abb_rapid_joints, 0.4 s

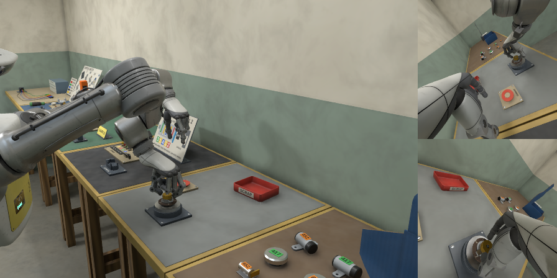R joints 117 25 -99 100 -93 86 -48, 518 43 62, 0 1 -100, 80 -59 -1, 19, tips 16 26 122, 17 76 124, 7 47 77, -11 43 69. L joints 53 80 -28 113 108 -73 -14, 585 323 159, 1 -2 -100, -50 87 -2, 44, tips 12 -9 134, 16 -93 135, 7 -47 80, -10 -43 71. Torso joints 566. Base. Camera 421 -1002 556, 20 93 -29, 98 -22 -1
T_ROB_R: MoveAbsJ [117.2,25.0,-99.3,99.7,-93.2,86.3,-48.0], vmax, fine, tool0;
T_ROB_R: g_MoveTo 18.7;
T_ROB_R: Set_thumb [15.7,26.5,121.9];
T_ROB_R: Set_index [17.1,75.8,124.0];
T_ROB_R: Set_middle [6.9,47.0,77.2];
T_ROB_R: Set_ring [-10.6,43.1,68.5];
T_ROB_L: MoveAbsJ [53.4,80.3,-27.9,112.8,108.3,-73.3,-13.9], vmax, fine, tool0;
T_ROB_L: g_MoveTo 44.5;
T_ROB_L: Set_thumb [11.8,-9.2,133.7];
T_ROB_L: Set_index [16.1,-92.8,135.4];
T_ROB_L: Set_middle [6.9,-46.9,80.5];
T_ROB_L: Set_ring [-10.5,-43.2,71.3];
Set_torso [565.9];
Set_base [0.0,0.0,0.0];

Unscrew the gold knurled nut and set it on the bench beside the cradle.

T_ROB_R: MoveAbsJ [114.4,18.0,-100.9,82.6,-75.3,100.6,-22.8], vmax, fine, tool0;
T_ROB_R: g_MoveTo 10.4;
T_ROB_R: Set_thumb [16.7,31.5,121.9];
T_ROB_R: Set_index [18.1,69.9,123.4];
T_ROB_R: Set_middle [6.9,46.9,79.7];
T_ROB_R: Set_ring [-10.7,43.2,71.0];
T_ROB_L: MoveAbsJ [53.4,80.3,-27.8,112.9,108.3,-73.3,-13.8], vmax, fine, tool0;
T_ROB_L: g_MoveTo 44.4;
T_ROB_L: Set_index [15.8,-92.4,135.1];
T_ROB_L: Set_middle [6.9,-46.9,80.7];
T_ROB_L: Set_ring [-10.5,-43.2,70.7];
Set_base [-0.1,0.1,0.0];
